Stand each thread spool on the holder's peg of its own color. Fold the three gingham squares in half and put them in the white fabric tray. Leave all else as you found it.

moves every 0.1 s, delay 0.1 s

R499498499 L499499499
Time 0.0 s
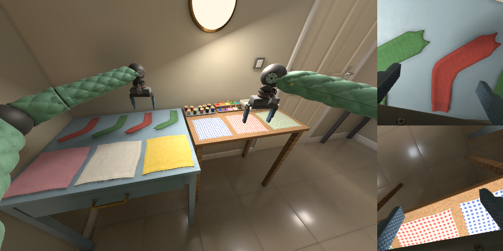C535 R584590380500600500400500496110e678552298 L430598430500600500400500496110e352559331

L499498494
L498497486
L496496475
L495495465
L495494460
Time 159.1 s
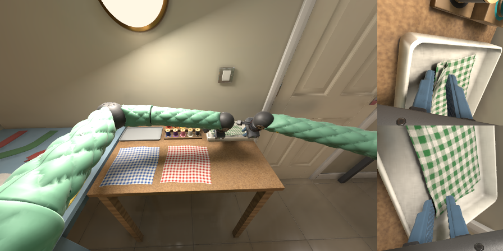C535 R588631407499582557497443582019e681570290 L542631406499582558498442582018e418570361

R500487491e501496498 L499488491
R500485490e501495498 L499486490
R499484489e502495497 L499483489
R499483488 L500483487
R499481487 L500481487
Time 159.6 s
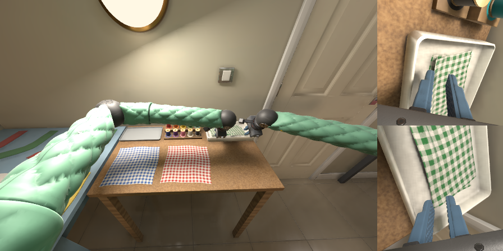C535 R589625403499582557498443582019e682567288 L542625402499582558498442582018e417567362

R499483488 L500483488
R500485490 L499485490e504492501
R499488492e501498499 L499489492e502495500
R499491494 L499491494
R499493497 L499494496
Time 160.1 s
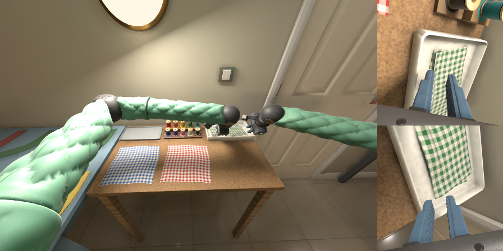C535 R589617398499582557497443582019e684564284 L542617397499582558498442582018e417562362

R499498498
hold
hold
R497497494497500499503 L497497494497500500503
R494495488494500499506 L495495488494500500507
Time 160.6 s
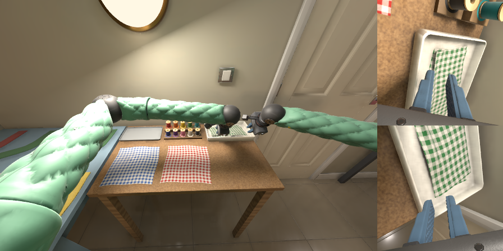C535 R588616397499583556497444583019e684564284 L542616396499583556498444583018e417563362

R489493482490500500500 L490493483490500499500
R485492477487500500505 L487492479487499499507
R482493476486500499500 L483493478485499500500
R481494476486501499500 L482494477485500500500
R480495478487501500500 L480495478487500500500
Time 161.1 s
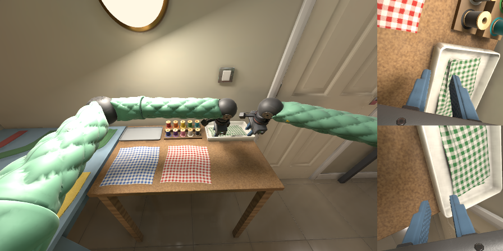C535 R582614388499592540497460592029e683563288 L537614387499592539497461592029e412564361

R478495478488500500503 L478495479488500500503
R477497478489500500500e489497522 L477496479489500500500e481505495
R475498479490500499500 L476498479490500500500
R473499480491501500500 L474499481492500500500
R469500480492501500500 L470500482492500500500
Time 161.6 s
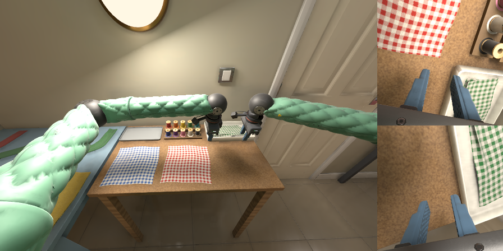C535 R570613376500598520498480598032e677561300 L524613376499598520497480598032e399567357

R464502481492501500500 L466501482492501500500
R460502482493501500500 L461502483492501500500
R458503483493502500500e475501536 L458503484493502500500
R457504482493502500500e472502537 L456504484493502500500e461507482
R458504484494502500500 L457505484494502500500e463506481
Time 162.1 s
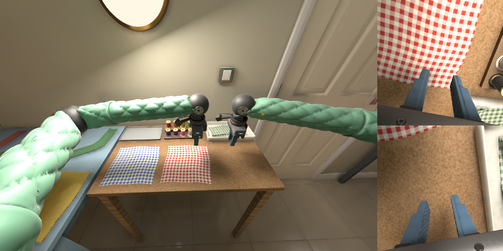C535 R552614368500600508501492600032e669561312 L507614368500600508500492600032e384569352

R458504484495502500500 L458504485495502500500e461505479
R462506485496501500500 L461506486496501500500e467506480
R465506486497501500500 L465505487497501500500
R471507487 L470507487
R475508487 L474508487
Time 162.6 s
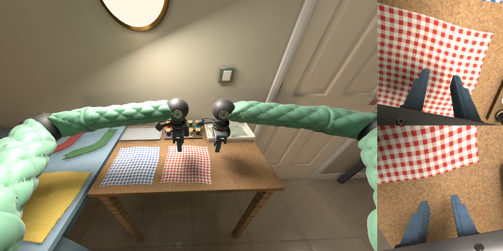C535 R533618361501600501503499600032e656564328 L488618361500600501502499600032e366572341

R478509488 L478510488499500500500
R480511488 L481511489
R484513490 L484513491
R487514492 L487513492
R491513494 L491512494
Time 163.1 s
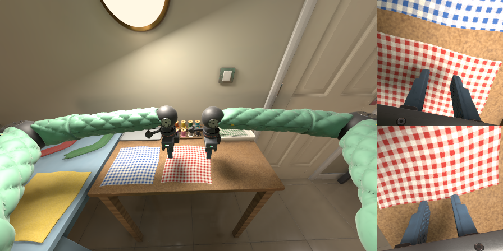C535 R523625355501600501503499600032e647569336 L477625356501600500503500600032e354576332

R495510496 L495510497
R498507498 L497508498
R499505498 L499505498
L500502498
hold
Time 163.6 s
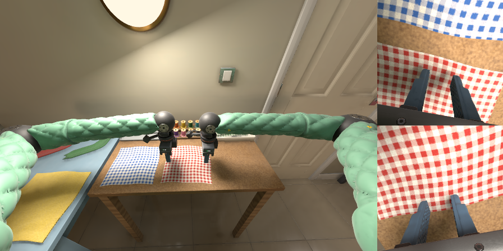C535 R522629354501600501503499600032e646571337 L476629355500600500502500600032e353578330

L500499499
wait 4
R500499500 L501499499
hold
R500499499
hold
hold
R500501499 L500500500
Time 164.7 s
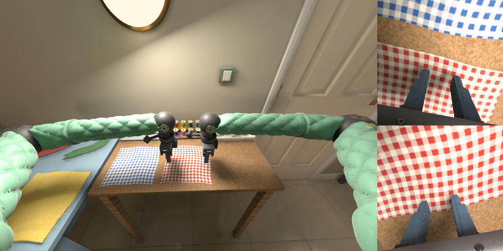C535 R522630354501600501503499600032e646571337 L476629355500600500502500600032e353578331

R501503499 L500503500
R501506499 L500506500
R501507499e500503500 L500508500
R500508499500499501500 L499508500
R500506499 L499507500501500501500
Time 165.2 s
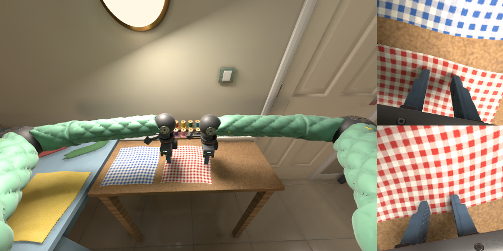C535 R522632354501600500503500600032e646572337 L476632355500600500502500600032e353579330

R500505498 L500505501
R501502499 L501504500
R501501499
hold
hold
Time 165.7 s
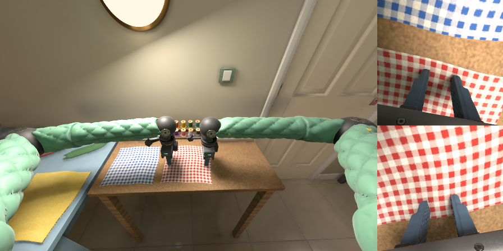C535 R522635354500600500502500600032e647573336 L476635356499600500502500600032e353581331

hold
R499499499
R499500499 L500501499
R500502499 L499502499
R500502499 L499502499
R500502499 L500502499
R500502499 L500503499
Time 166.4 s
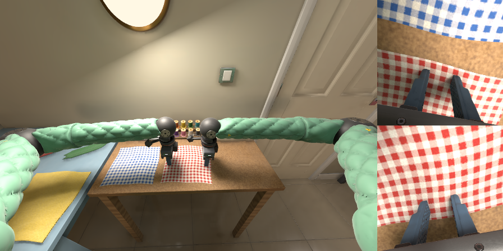C535 R522636354500600500502500600032e647574336 L476636356499600500502500600031e353581330

hold
hold
R500502499500500500490 L500502499500500500490
R500502499500500500490 L500502499500500500490
L500502499500500500490
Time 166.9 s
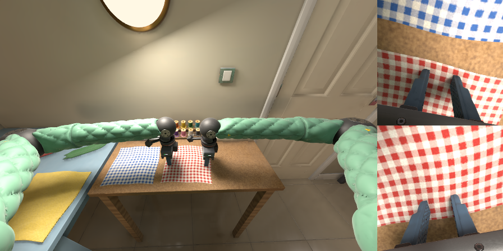C535 R522636355500600500502500600024e646574336 L476636356499600500502500600024e353582331

hold
R500502499500500500493 L500501500500500500493
hold
R500501499500500500491 L500502499
hold
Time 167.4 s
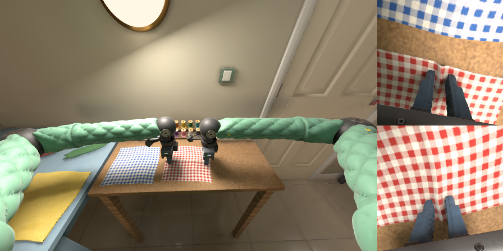C535 R522636355500600500502500600011e646574336 L476636357499600500502500600017e353582331

L500501498500500500493
R500502499
hold
R500501499 L500502499
R500501499500500500495 L500502499500500500494
R500502499500500500495 L500502499500500500494
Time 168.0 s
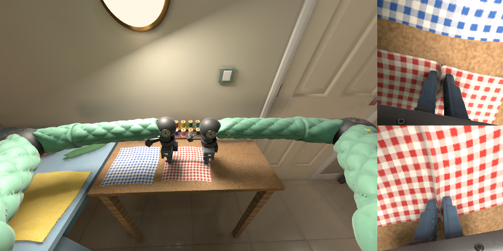C535 R522636355500600500502500600011e646574336 L476636356499600500502500600003e353582331

R500502499500500500495
hold
hold
hold
hold
R500501499
L500501499
R500502499
L500502499
hold
hold
R500501499
hold
R500502499
hold
L500501499
hold
L500502499
hold
hold
R500501499
hold
R500502499
hold
hold
hold
hold
hold
hold
L500501499
hold
L500502499
R500501499
hold
R500502499
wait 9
L500501499
R500501499
L500502499
R500502499
hold
hold
hold
hold
R500499499 L500499499
R500497499 L500497499
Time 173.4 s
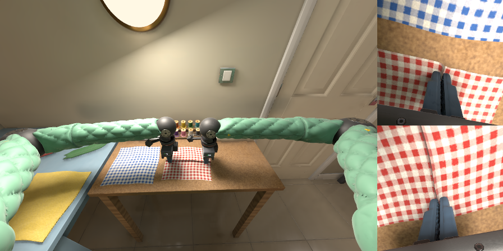C535 R522636355500600500502500600003e646574336 L476636356499600500502500600002e354582331

R500492499 L500492499
R500487499 L500487498
R499484498 L500485498
R499484498 L499484499
R500483499 L499483500
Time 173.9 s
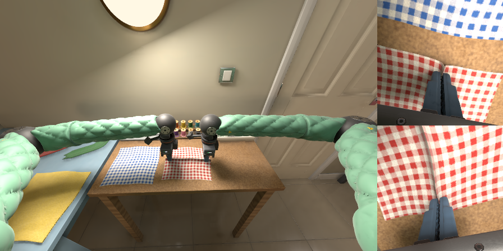C535 R522631354500600500502500600002e647572336 L476631356499600500502500600002e353580331

R500482500 L500482500
R500481500 L500482499
R500480499 L500480499
R500478499 L500478499
R500477499 L500478499
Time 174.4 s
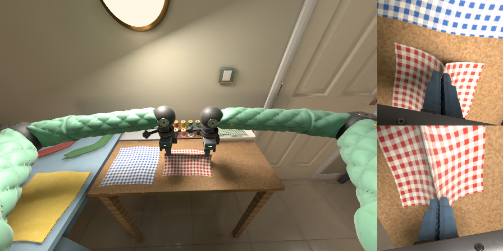C535 R522622354500600500502500600002e647568336 L476622356499600500502500600002e353576331

R500477499e498489502 L500478498
R499478499e499489502 L500478499
R499479499e499489502 L500478499
R501480500501500500500 L500480500
R504480503503500500500 L503481501502500500500
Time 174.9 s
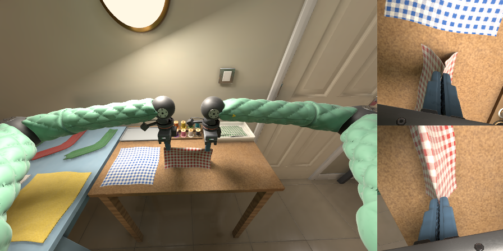C535 R522611354500600500502500600002e646562337 L476612356499600500502500600002e354570333

R508480506505499500500 L507479503505499499500e505488505
R512482508507498500500 L512480504507498500500
R514482511509498499500 L515481506509498500500
R515484511509498499500 L516483507510498500500
R514485511509498500500 L514485507509498499500
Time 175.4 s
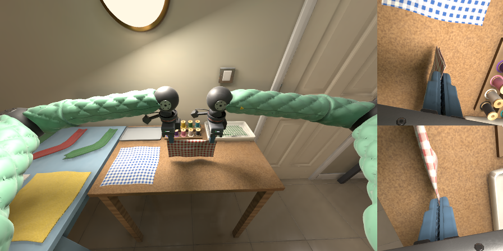C535 R527602359500599511500489599002e650557334 L481602359500599511500489599002e357564336

R511488509508498500500 L512488505507498499500
R507492506505499500500 L508492503505499500500
R503496503 L503495502503499500500
R500497500501500500500
hold
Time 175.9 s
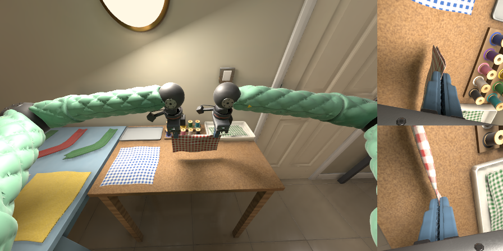C535 R532598363499598520498480598002e655555329 L486598361500598520497480598002e362561339

hold
hold
hold
R499499499
R498499499 L499500498
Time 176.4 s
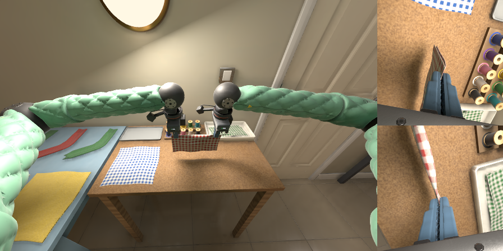C535 R532598362499598521498479598002e655555329 L486598361500598520497480598002e362561339

hold
hold
L499498499
hold
hold
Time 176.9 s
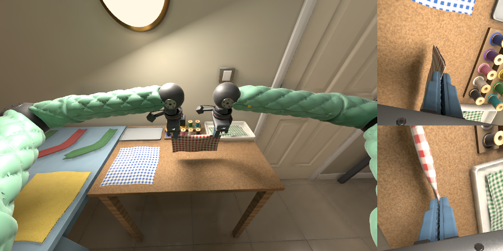C535 R531598362499598521498479598002e655555329 L485598361500598520497480598002e362561339

hold
hold
hold
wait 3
R507499499 L506498499501500500500
R515498499501500500500 L515498499502500500500
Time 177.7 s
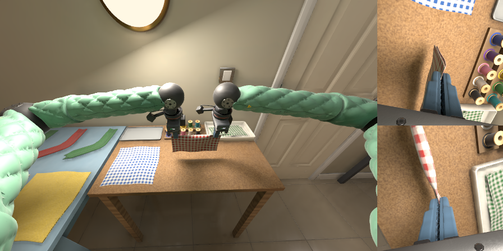C535 R532598362499598521498479598002e656555328 L486598361500598520497480598002e363561340

R525497500502500500500 L525497500
R532497501503500500500 L532497502502500500500
R535497503503499500500 L535497503503500500500
R534496505503499500500e524502470 L534497504504500500500
R530496507503500499500e521500474 L531496506504500500500e531495517
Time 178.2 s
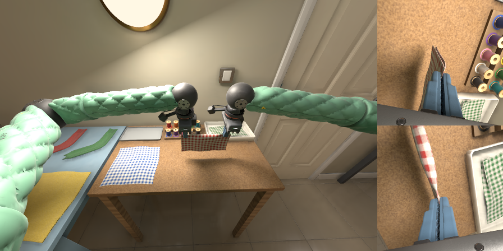C535 R546597364499597524497476597002e668556314 L500597362499597524497476597002e377560349

R529496508503500499500e518500475 L529497508503500500500
R528497509503500500500 L527496510503500500500
R527497510503500500500 L527498510503501500500
R526497512503500500500 L527496511504501500500
R524497512504500500500 L524497512504500500500
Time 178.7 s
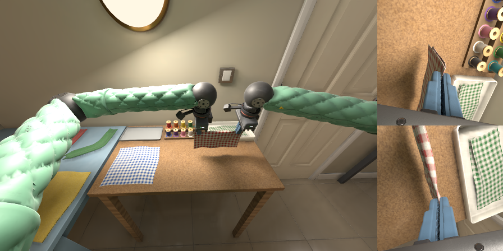C535 R560596368499596529497471596002e675556303 L513596367499596529498471596002e389557354

R523497513504500500500 L522497513504500500500
R521497514504500500500 L521498514504500500500
R520497516504500499500 L520498516504500499500
R520498518504500499500 L520498518504500499500
R519498521504500500500 L520498521504500500500
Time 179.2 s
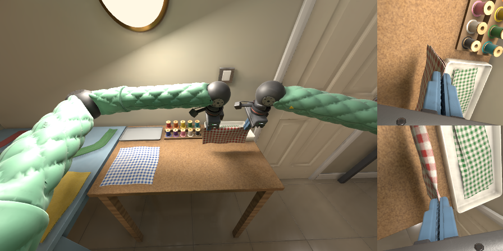C535 R571596376499594535497465594002e680557294 L525596374499594535498465594002e401556358

R519498524505500500500 L520498523505500500500
R519497526505500500500e502499495 L519497526505500500500
R518497528505500500500e501499498 L518497528505500500500
R516497528505500500500 L516497528505500500500e520498504
R514498529504501500500 L513498528505500499500e517497503
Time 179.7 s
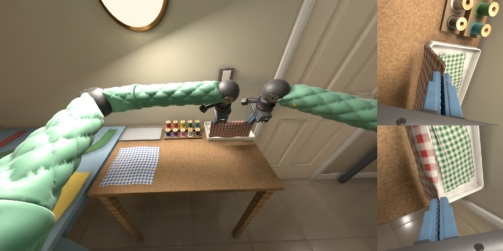C535 R581596389499591542497458591002e682557290 L536595387498591542498458591002e411554361

R510497528504500500500 L511497528504500499500
R507497527504500500500 L507498527504500500500
R504498526504500500500 L504499526504500500500
R502498526503500500500 L503499526
R500499526503500500500 L501499526503500500500
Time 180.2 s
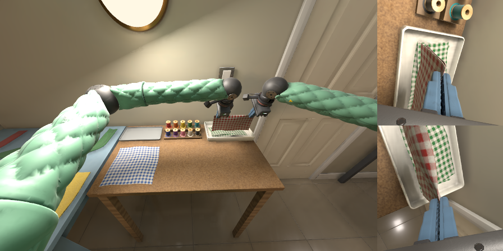C535 R587595403499588547497453588002e680558293 L541595402498588548498452588002e416553361

R500500526503500500500 L501499525503500500500
R500500525503500500500 L501500525503501500500
R500500525503500500500 L500501525503500499500
R500501523 L499501523e507502501
R499502521502500500500 L499501520502500500500e507504501
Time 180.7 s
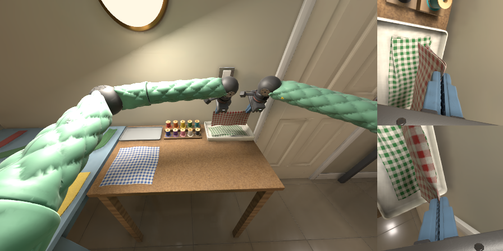C535 R588596417499586551497449586002e677559299 L542596416498586551498449586002e419553362

R499502517502500500500 L499501518e508503501
R499502515502500500500 L500503515502500500500e508506501
R499504513e492503513 L500504514
R499504512502500500500 L499505512
R499505511 L499506511501500500500
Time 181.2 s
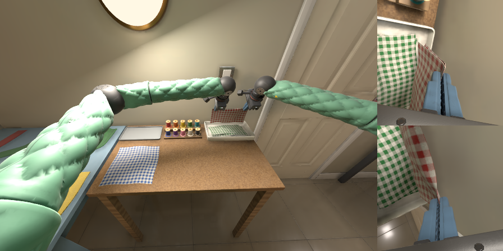C535 R588598426498585553497447585002e674559304 L542597425498584554498446584002e421553362

R499508509 L499507508
R499508507 L499508507
R498507505 L498507505501500500500
R498505503 L499505503
R499503501 L499502501
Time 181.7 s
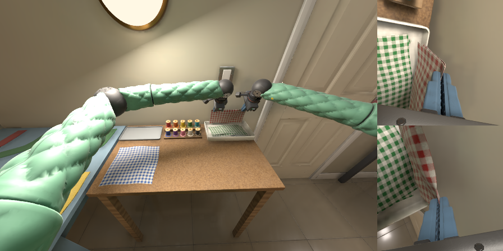C535 R588602431498584554497446584002e672560306 L542602430498584554498446584002e422555362

L499500500
R499498499
hold
hold
hold
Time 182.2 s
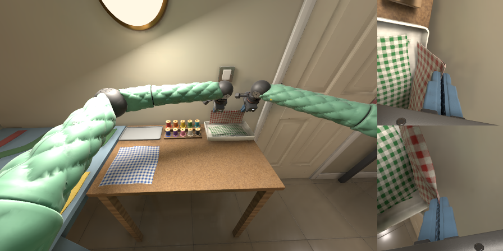C535 R587604432498584554497446584002e672561307 L542603430498584555498445584002e422556362

hold
hold
R499497499
hold
L498498499
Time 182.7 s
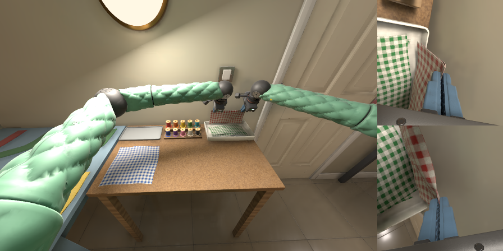C535 R587603432498584554497446584002e672561307 L542603430498584555498445584002e422556362

hold
hold
hold
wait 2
R499500499 L499500499
R500503499 L499503498500500499500
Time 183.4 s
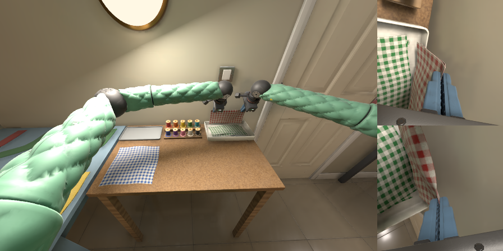C535 R587603432498584554497446584002e672561307 L542603431498584555498445584002e422556362

R500506498 L499506498
R500508497501501500500 L499508498
R499508495 L499508496
R500507493501500500500 L499508493
R500506489501500500500 L499507489501500500500
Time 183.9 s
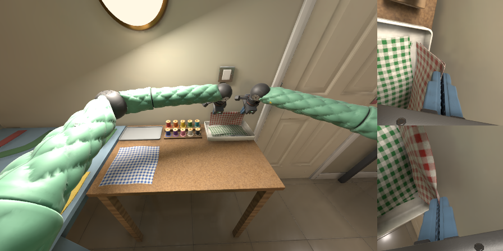C535 R588607431499584555498445584002e672562306 L542607430499584555498445584002e421559362

R499507486501500500500 L500507486
R499507485501500500500 L500507485501500500500
R500507486501500500500 L500508486501500500500
R499508486501500500500 L499509487501500500500
R499510487 L500509486501500500500e503508500
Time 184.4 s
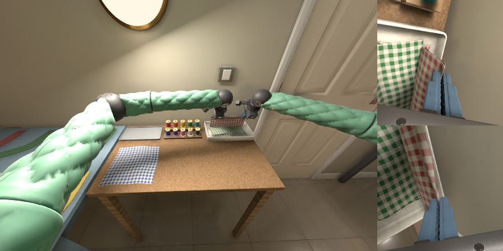C535 R588612425499583556498444583002e675564302 L542612424499583556498444583002e420561362

R499510487501500500500 L499509486501500500500e502505500
R500509487501500500500 L499509487
R500510487 L499511487
R499508488 L500509488
R499509488 L500509488
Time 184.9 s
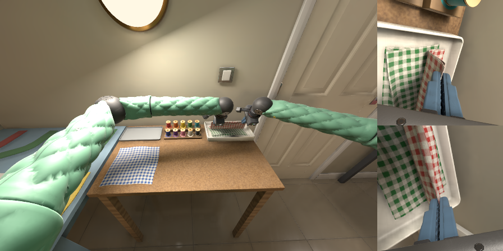C535 R588618419499582557498443582002e677566298 L542618418499582557498443582002e419564362

R499509488 L499508489
R500508489 L499508489501500500500
R500509489 L499509489
R499508490 L500509489
R499508490 L499508490
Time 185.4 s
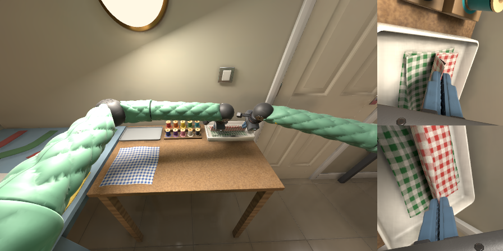C535 R588623414499582557498443582002e679568294 L542623412499582558498442582002e418567362

R499506491 L499507491
R500506490 L499506491
R500505491 L500505490
R500505491 L500504491
R499504492 L499504492
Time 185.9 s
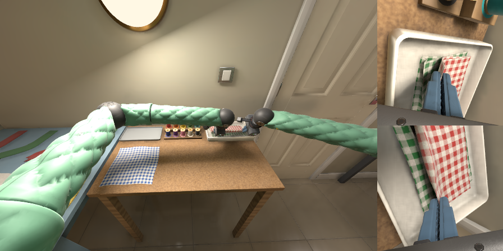C535 R589628409499582557498443582002e680569291 L542628408499582558498442582002e418570361

R499503494 L499503494
R499501496 L499502495
R499500496 L500501496
hold
hold
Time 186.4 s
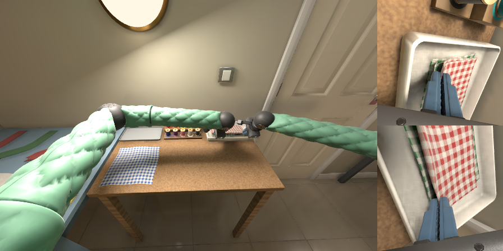C535 R589630407499582557498443582002e681570290 L542630405499582558498442582002e418572361

hold
R499498499501500500517 L499498499500500500516
hold
R499498499
hold
R499497499 L499498498
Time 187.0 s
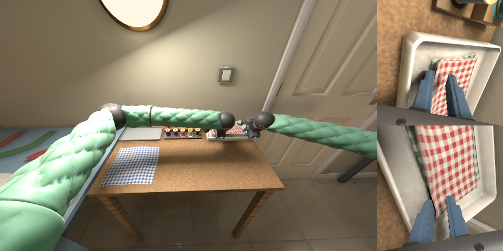C535 R588630407498582558498442582019e681570290 L542630405499582557498443582018e418572361

R499496498 L499496497
R499494496 L499494496
R499492494 L499492495
R499489493 L499490493
R500487492 L499487492
